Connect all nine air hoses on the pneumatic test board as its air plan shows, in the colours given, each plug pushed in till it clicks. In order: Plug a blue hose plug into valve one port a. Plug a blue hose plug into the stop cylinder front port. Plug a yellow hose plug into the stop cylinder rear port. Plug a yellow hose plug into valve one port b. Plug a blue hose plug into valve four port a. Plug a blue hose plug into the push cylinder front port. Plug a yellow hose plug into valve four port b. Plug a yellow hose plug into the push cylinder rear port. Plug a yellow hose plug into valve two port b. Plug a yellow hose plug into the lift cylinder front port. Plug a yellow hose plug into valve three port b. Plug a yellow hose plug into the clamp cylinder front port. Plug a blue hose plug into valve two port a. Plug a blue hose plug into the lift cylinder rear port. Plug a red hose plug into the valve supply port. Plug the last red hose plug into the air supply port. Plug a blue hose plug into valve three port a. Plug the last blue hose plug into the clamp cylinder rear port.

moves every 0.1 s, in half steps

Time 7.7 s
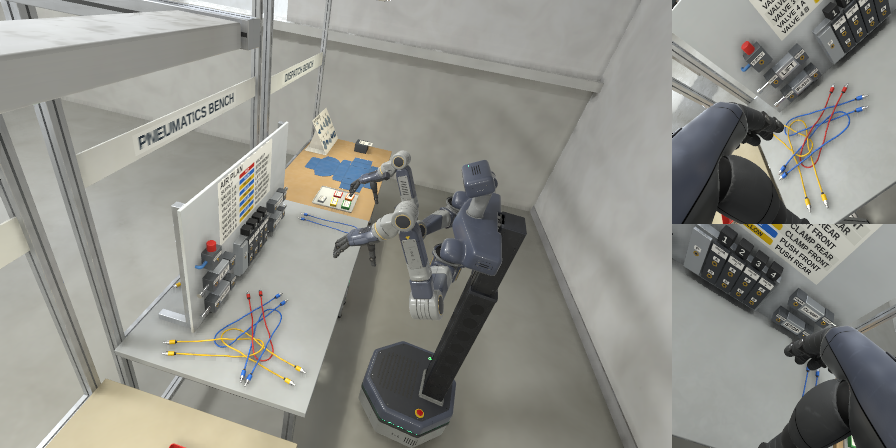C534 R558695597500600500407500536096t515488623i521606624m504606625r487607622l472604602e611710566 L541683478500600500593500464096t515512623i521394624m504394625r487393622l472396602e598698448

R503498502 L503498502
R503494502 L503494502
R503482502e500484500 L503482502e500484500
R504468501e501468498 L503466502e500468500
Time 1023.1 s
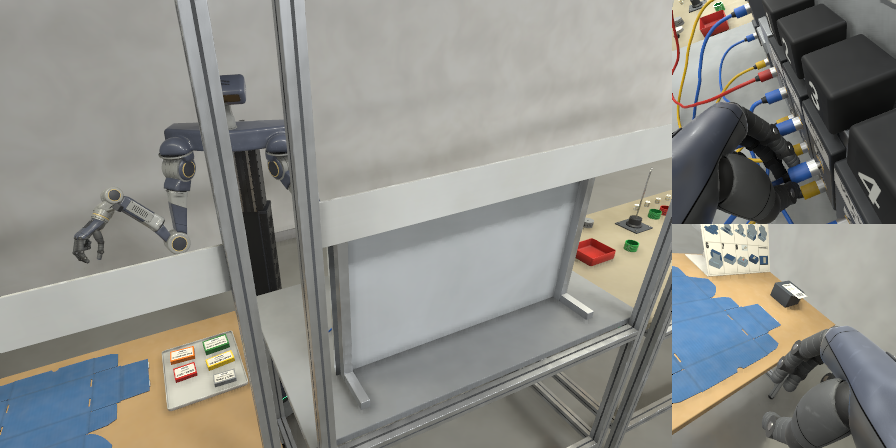C528 R271702585507594468436479426027t515525624i524568625m506568625r490540566l479539559e326720639 L574733560515592465408500461006t512467624i523444625m506447625r490459559l479460553e481698618

L506498475t507468486i497517493m499514492r500499497l500499498
L503498480l500499498
Lt507467485i498517493r500499498
Lt509468486l500499499
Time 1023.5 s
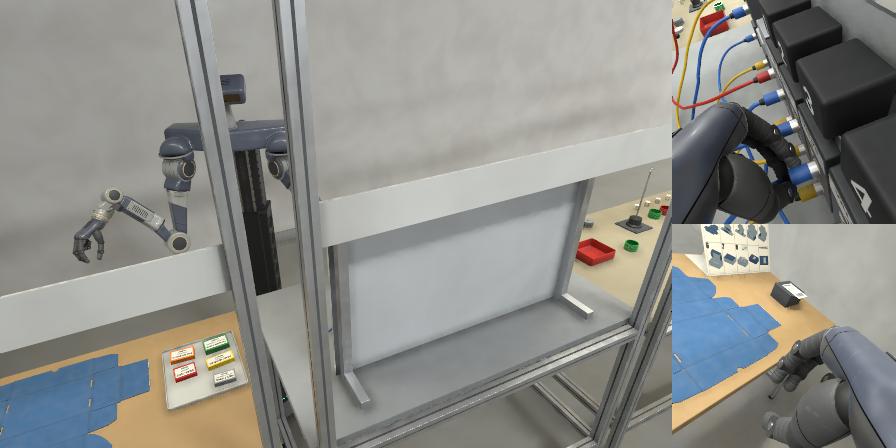C528 R271702585507594467437479426027t515525624i524568625m506568625r490540566l479539559e326720639 L574733559515593465408500460003t510465623i525446625m508449624r490458557l478459551e482697617

hold
L499496485
L494496494t509467486i493515494m497514493r500499499
L490496501
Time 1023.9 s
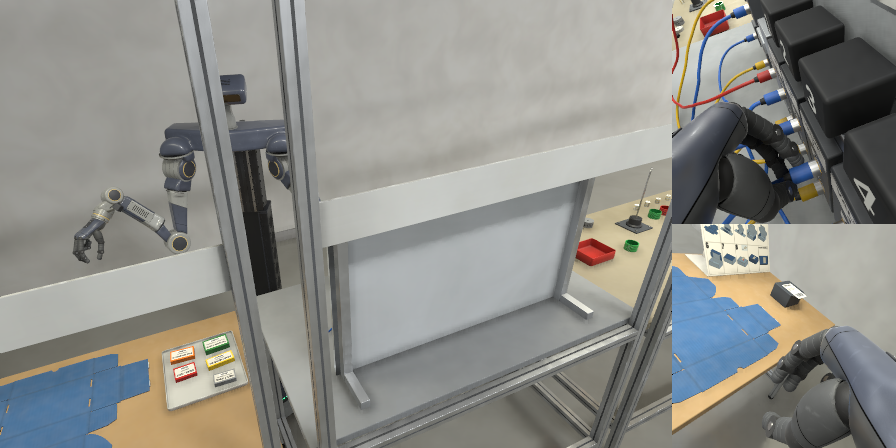C528 R271702585506594468436479426027t515525624i524568625m506568625r490540566l479539559e326720639 L574733559515592465408500460003t510465623i527445625m507449624r490458556l478458551e482698617

L489498504
L492498507i494519492m500515492
L492498507
hold
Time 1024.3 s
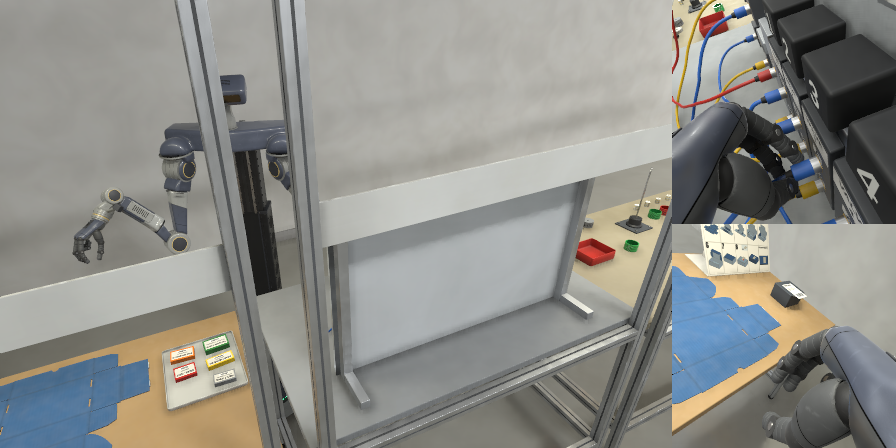C528 R271702585506594468436479426027t515525624i524568625m506568625r490540566l479539559e326720639 L573733560516592464408500461001t512463624i528443626m505451624r490457556l478458551e480700618

hold
hold
Lt505472488i492517493m499511493r500500501
Lt504486495i494509496m500501497r500501502l500500502
Lt502504500i496496499m500488501r500502506l501503505
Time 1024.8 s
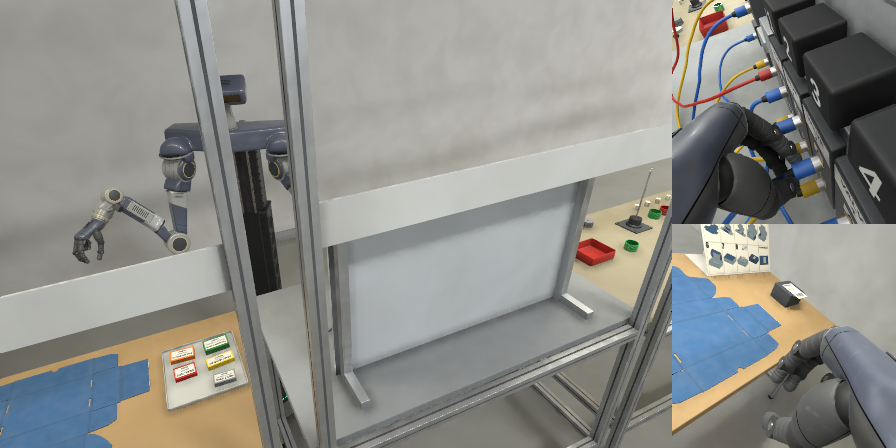C528 R271702585506594468436479426027t515525624i524568625m506568625r490540566l479539559e326720639 L573733560515592464408500461002t514462623i526441627m507449624r490458557l478458552e480700619

Lt501512501i499490499m500485501r500503507l501503507
Lt501514501i500490499m500485500r500501507
Lt501511501i499492499m500489500l500500504
Lt500504500i499498500m499495500r500500502l500500502
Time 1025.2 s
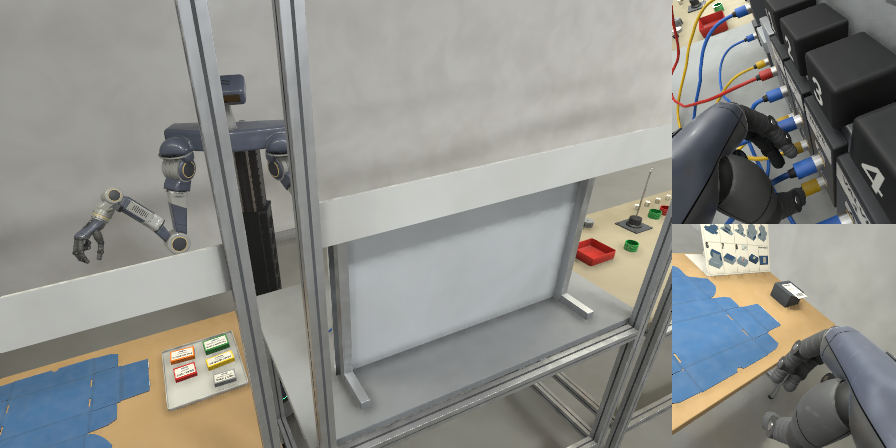C528 R271702585506594468436479426027t515525624i524568625m506568625r490540566l479539559e326720639 L572733560515592464408500461029t515475624i524431625m507432625r490460565l478461559e480700619

Lt501500500r500500501
L496488508t500499500m500501500r500500501
L492464520t500499500i500501500m500501500
L480442526500504500500
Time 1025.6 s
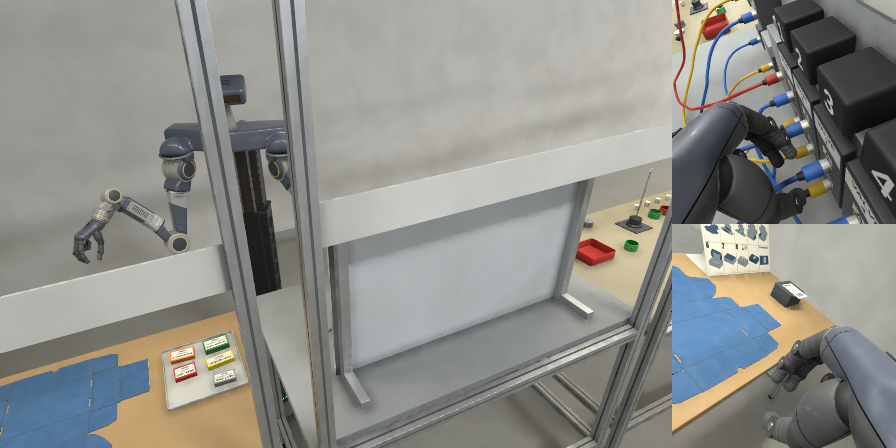C528 R271702585506594468436479426027t515525624i524568625m506568625r490540566l479539559e326720639 L572730562515592464408500461028t515475624i524432626m506432625r490460566l478461559e479701619

L459428523503512501500
L439428509505520502500
L422442489507528502500e483516506
L409462477509534501500
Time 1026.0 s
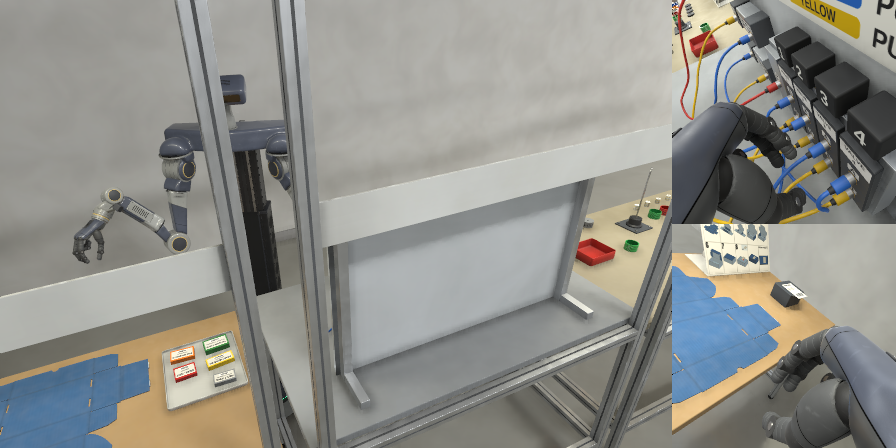C528 R271702585506594468436479426027t515525624i524568625m506568625r490540566l479539559e326720639 L560716564510593465403501474027t515475624i524432625m506432625r490460566l478461559e476705621

L401478473509534501500
L399488472507532502500
L399494472507532502500
L399498472509532501500
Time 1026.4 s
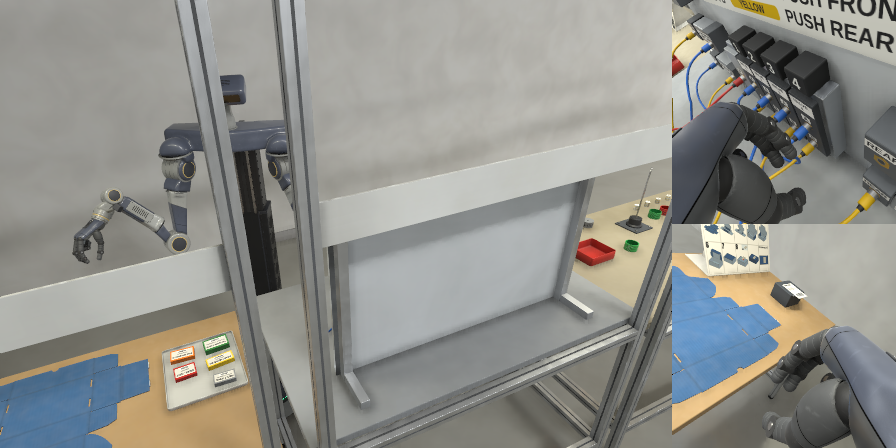C528 R271702585506594468436479426027t515525624i524568625m506568625r490540566l479539559e326720639 L535713557501595470400501502027t515475624i524432625m506432625r490460566l478461559e469710623

L399498472508532499500
L401498472506530500500
L401498472506530500500
L401500472506530498500
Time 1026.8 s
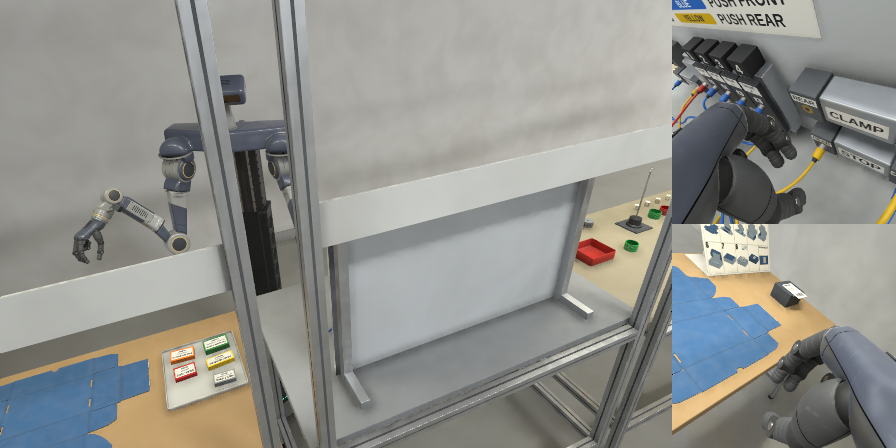C528 R271702585506594468436479426027t515525624i524568625m506568625r490540566l479539559e326720639 L513713551496597476403502525027t515475624i524432625m506432625r490460566l478461559e462713624

L401502473506530498500
L402510475508530497500e484508508
L404522475508530497500
L413540476506528498500
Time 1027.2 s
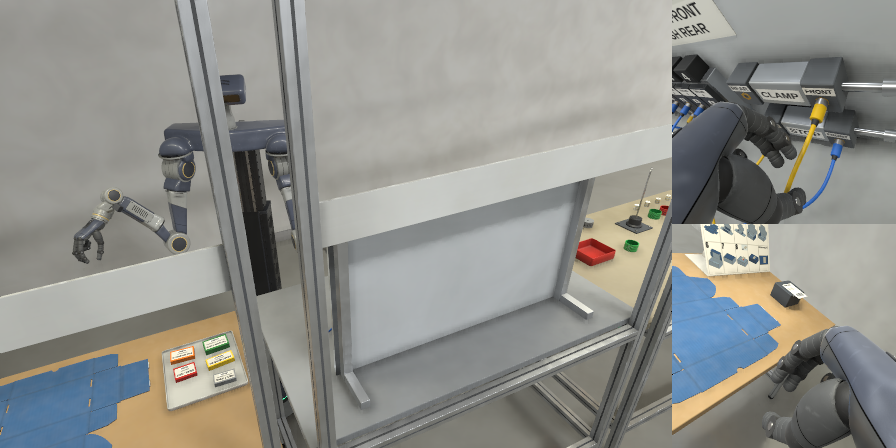C528 R271702585506594468436479426027t515525624i524568625m506568625r490540566l479539559e326720639 L492716545494598482411502546027t515475624i524432625m506432625r490460566l478461559e457715626

L425560480504526499500
L439578483504524499500
L451588488503520497500
L463590492501516497500
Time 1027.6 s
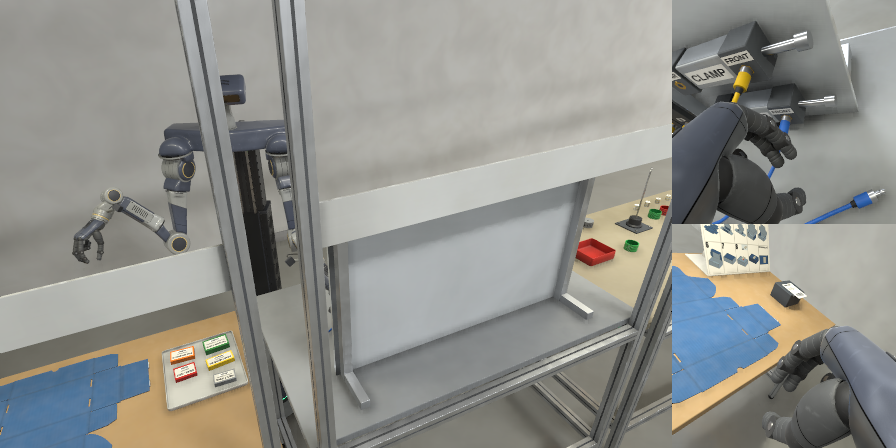C528 R271702585507594468436479426027t515525624i524568625m506568625r490540566l479539559e326720639 L480732542493599486419502559027t515475624i524432625m506432625r490460566l478461559e452719633

L470584494501514497500
L475564496502510499500
L487530498500504500500
hold
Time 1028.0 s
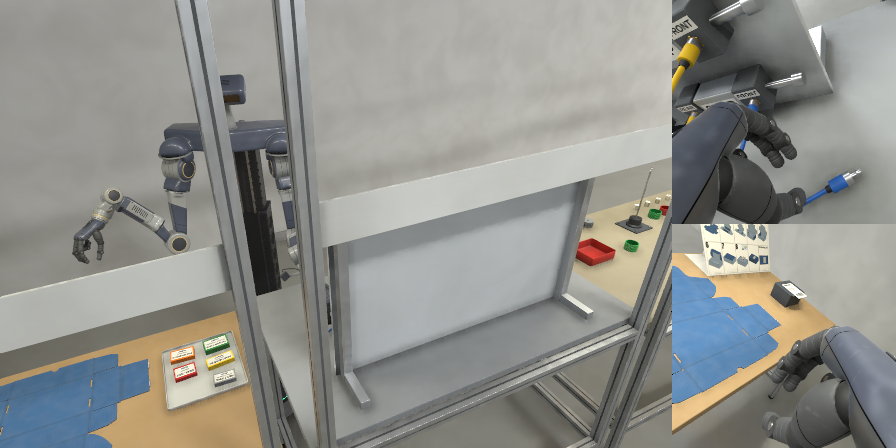C528 R271702585507594468436479426027t515525624i524568625m506568625r490540566l479539559e326720639 L475745540493599488424503565027t515475624i524432625m506432625r490460566l478461559e450721638

hold
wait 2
L503498503
hold
L503498503
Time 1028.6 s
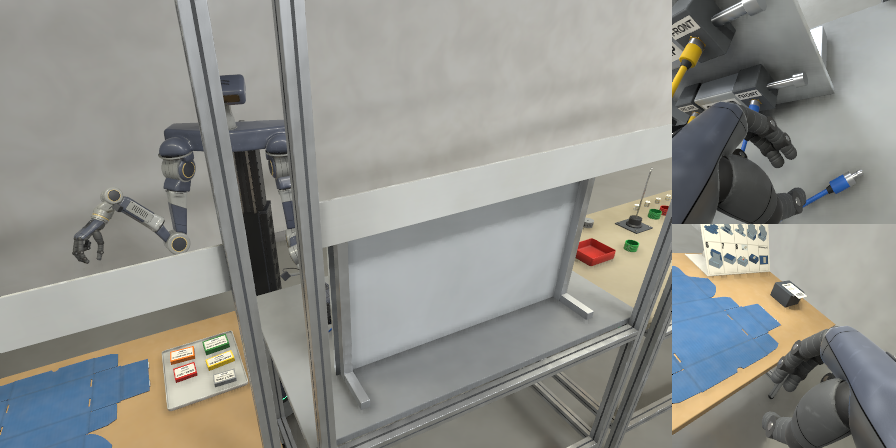C528 R271702585507594468436479426027t515525624i524568625m506568625r490540566l479539559e326720639 L475745540493599488424503565027t515475624i524432625m506432625r490460566l478461559e450721638

hold
hold
hold
L488522489
L475546477502500499500
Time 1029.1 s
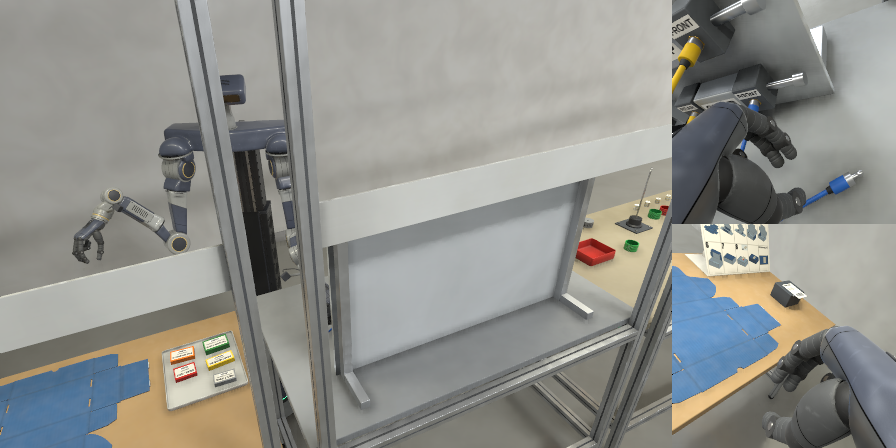C528 R271702585507594468436479426027t515525624i524568625m506568625r490540566l479539559e326720639 L475745540493599488424503564027t515475624i524432625m506432625r490460566l478461559e450721638

L470556475
L475554477501500497500
L483548487
L492538496
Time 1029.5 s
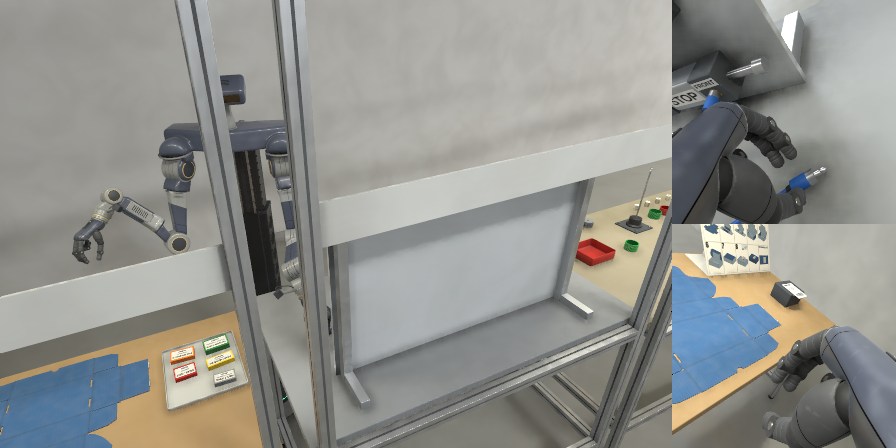C528 R271702585507594468436479426027t515525624i524568625m506568625r490540566l479539559e326720639 L469759534494599489424502565027t515475624i524432625m506432625r490460566l478461559e449721636

L499530503
L501522504
L501510502
hold
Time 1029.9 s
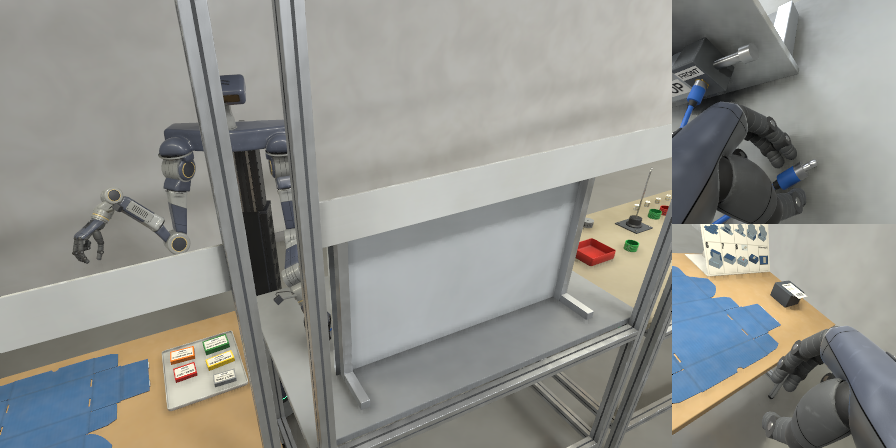C528 R271702585507594468436479426027t515525624i524568625m506568625r490540566l479539559e326720639 L469763534494599489424503565027t515475624i524432625m506432625r490460566l478461559e448721636

hold
Lt500496500i500504500m500503500
Li500505500m500504500
Lt500495500i500505500m500504500
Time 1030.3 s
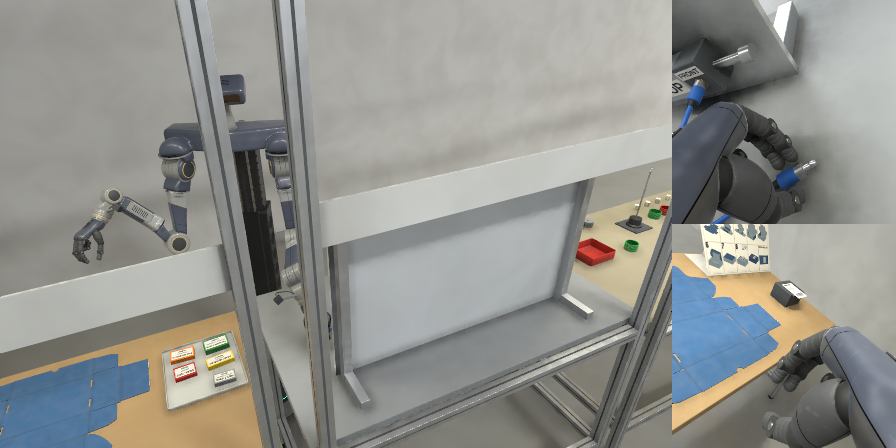C528 R271702585507594468436479426027t515525624i524568625m506568625r490540566l479539559e326720639 L469763534494599489424502565022t515472624i524436626m506435625r490460566l478461559e448721636

Lt500495500i500506500m500504500
Lt500495500i500505500m500504500
Lt500495500i500506500m500504501
Lt500495500i500506500m500504501
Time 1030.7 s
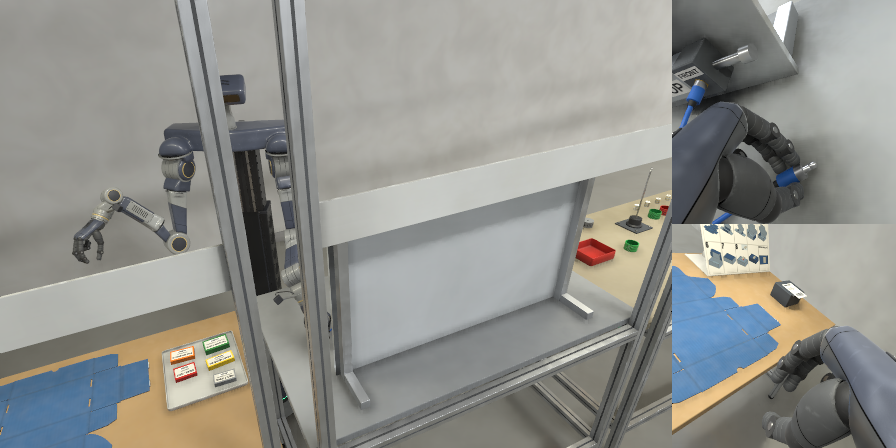C528 R271702585507594468436479426027t515525624i524568625m506568625r490540566l479539559e326720639 L469763534494599489424503565013t515469625i524441626m506440625r490460566l478461559e448721636

L501502504t500499499i500501499m500505500
L497496510500502500500t500500499m500505500
L490488520501504502500t501491498i499505499m500502499
L480486533500506500500t502480495i498510498m500505497r500500497l501499498
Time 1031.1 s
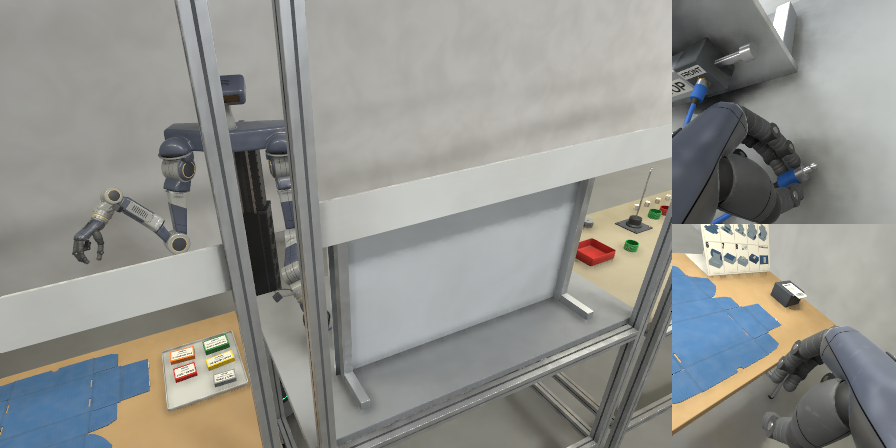C528 R271702585507594468436479426027t515525624i524568625m506568625r490540566l479539559e326720639 L467762537493599489425502566011t515468625i524442626m506442626r490460566l478461559e448721638

L473490544500508500500t503472490i497514495m499509494
L469496549500508500500t503473489i497515493m499512493r500500497l501500497
L469498549500508500500t504473489i497516493m499513493r500500497l500500498
L468498547500510500500i497516494r500500497l500500498
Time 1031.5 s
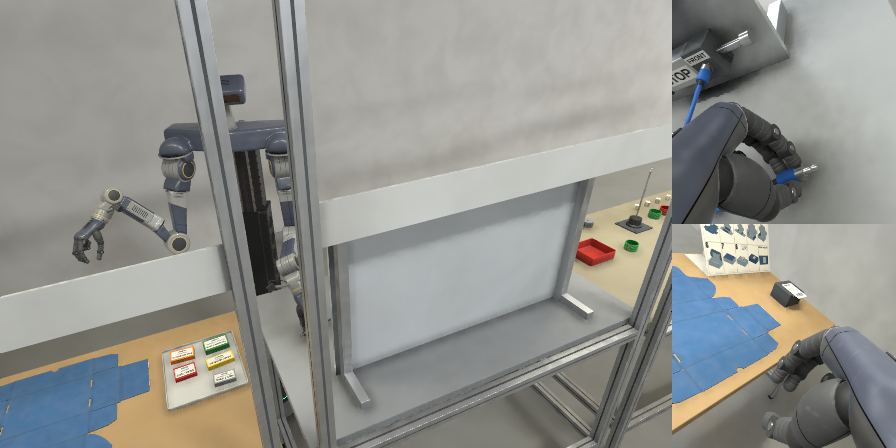C528 R271702585507594468436479426027t515525624i524568625m506568625r490540566l479539559e326720639 L460761547493599490429503571009t514466624i525444626m506442625r490460562l479460556e445724648

L470494547500510500500m499513494r500500497l500500498
L476484545500508500500i496515494r500500497l501499498
L485472541501506502500
L497458529t505473489r500499497l500499498
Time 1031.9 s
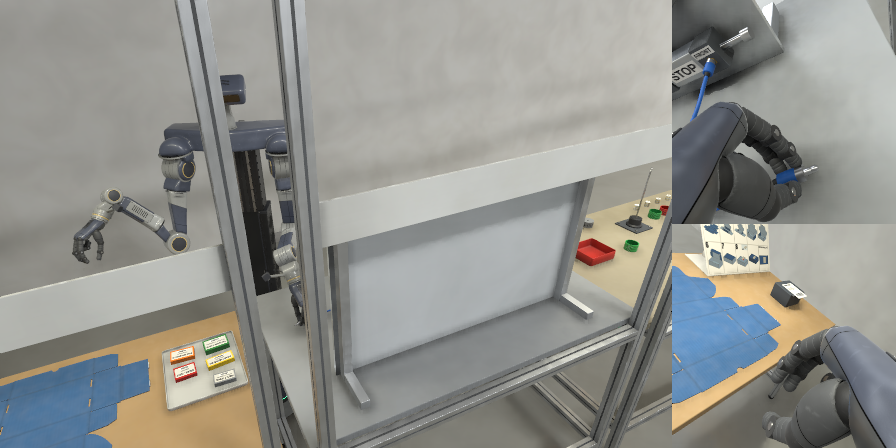C528 R271702585507594468436479426027t515525624i524568625m506568625r490540566l479539559e326720639 L456758555492599490433503574009t514467625i525444626m506442625r490460559l479460554e442725658

L509452518
L507470508
L503490503r499499499l500499498
hold
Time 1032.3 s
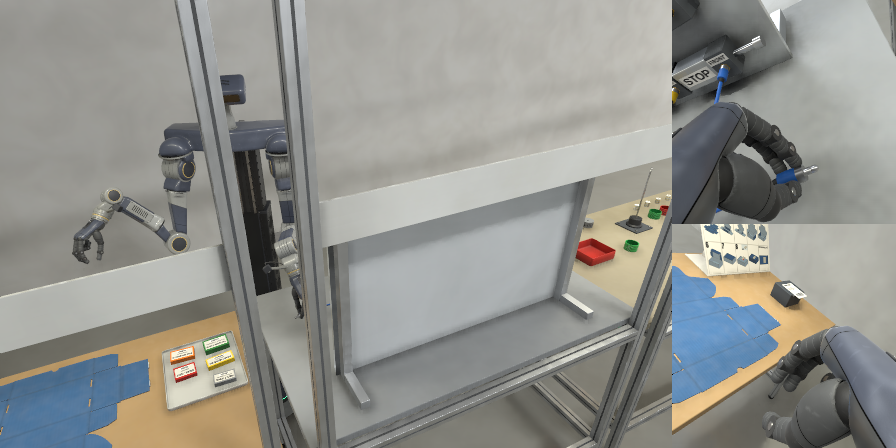C528 R271702585507594468436479426027t515525624i524568625m506568625r490540566l479539559e326720639 L457751558492599490433502575009t514467624i525444626m506442625r490459557l478459552e442725658

hold
L496470518511498500500r500499499
L494442536520494502500
L493424541520490502500
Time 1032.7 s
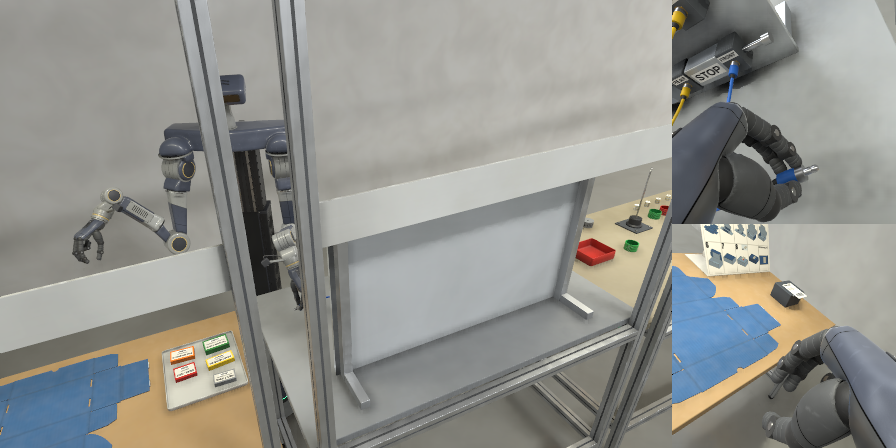C528 R271702585507594468436479426027t515525624i524568625m506568625r490540566l479539559e326720639 L456743563491600499431495572009t514467624i525444626m506442625r490458556l478458551e443724655

L498420541515488499500
L509416537501486496500t506473489i496516493r500499500
L519416529487484494500
L523422522478484491500
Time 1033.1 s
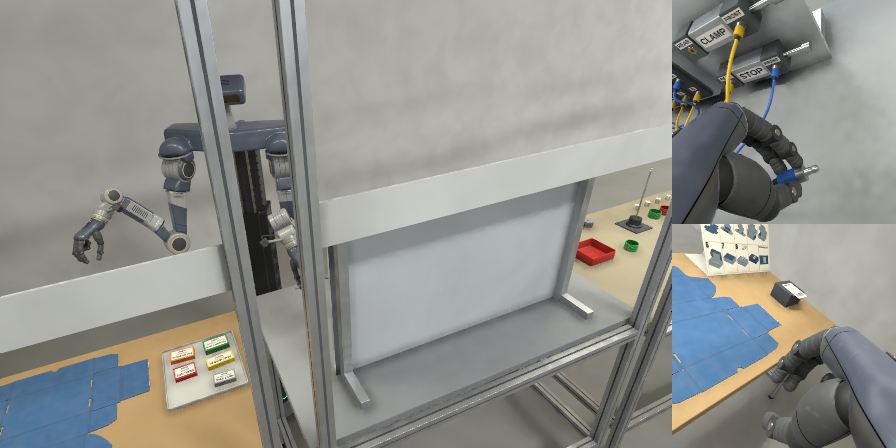C528 R271702585507594468436479426027t515525624i524568625m506568625r490540566l479539559e326720639 L458725569495600494423500564009t514467625i526445626m506442625r490457556l478458551e444724650

L525430517474486488500
L531436515474486488500
L536440511475484490500
L547450507481480494500
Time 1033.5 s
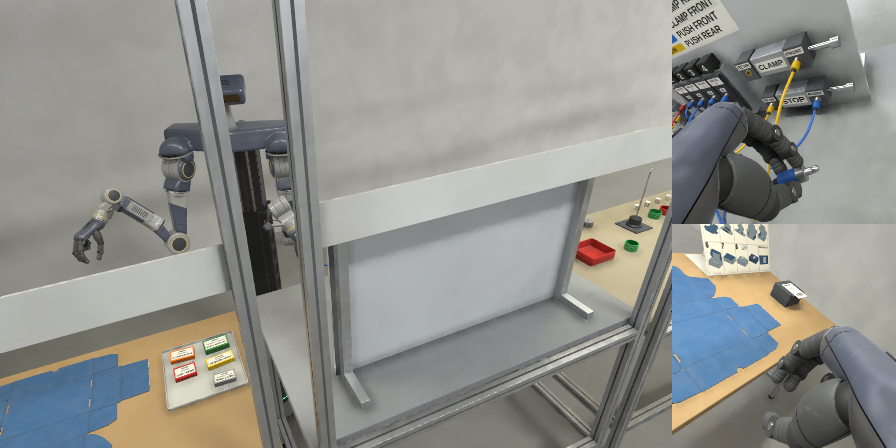C528 R271702585507594468436479426027t515525624i524568625m506568625r490540566l479539559e326720639 L464713571504597477418516555009t514467625i526445626m506442625r490457556l478458551e444724651

L560460502484478497500t507473489i494516493
L571472498488474502500
L577484496492472507500e521494465
L581492495495472510500
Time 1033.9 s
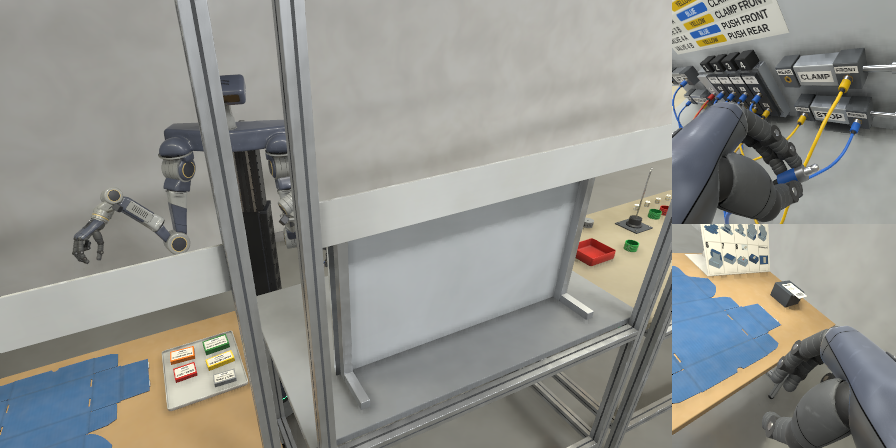C528 R271702585507594468436479426027t515525624i524568625m506568625r490540566l479539559e326720639 L479707570508595470409519537009t515467625i525444626m506442625r490457556l478458551e447723646

L580496493495472510500
L578498492496472512500
L577500490496472512500
L574504488496472514500
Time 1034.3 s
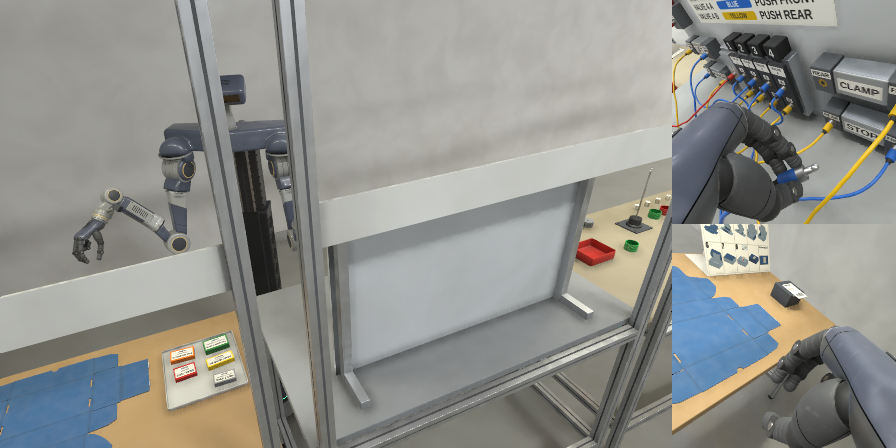C528 R271702585507594468436479426027t515525624i524568625m506568625r490540566l479539559e326720639 L497706567505595468402511516009t515467625i525444626m506442625r490457556l478458551e452721637

L569510486497472516500
L564516484498472518500
L562520482496472518500m499511495
L560522483494474519500
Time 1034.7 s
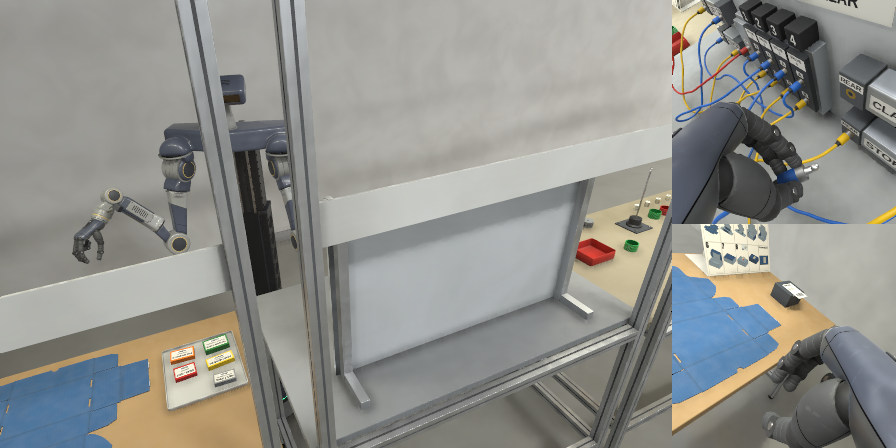C528 R271702585507594468436479426027t515525624i524568625m506568625r490540566l479539559e326720639 L512711563498594466400495492009t515467625i525444626m506442625r490457556l478458551e457716628

L557522482494474519500
L557522480494474519500
L556524478493474517500
L554528468493474515500
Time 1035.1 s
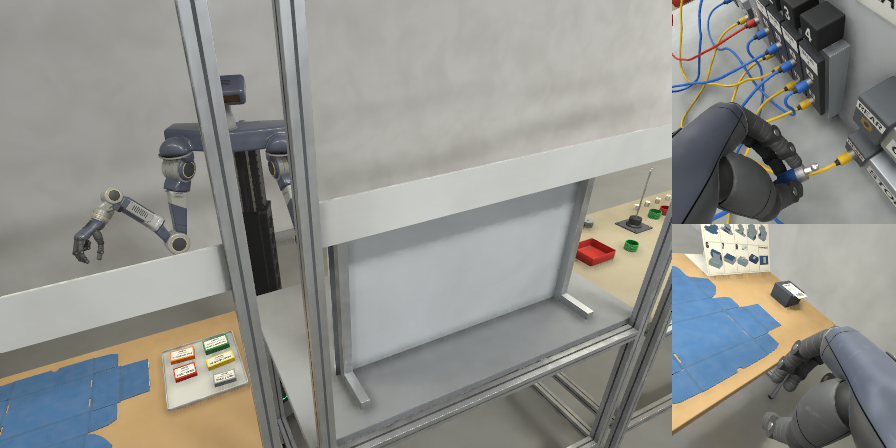C528 R271702585507594468436479426027t515525624i524568625m506568625r490540566l479539559e326720639 L525716557492592461406480473009t515467625i525444626m506442625r490457556l478458551e462711620

L549528457493474511500
L535522456494480506500e520472474
L521514463496488501500
L508506480
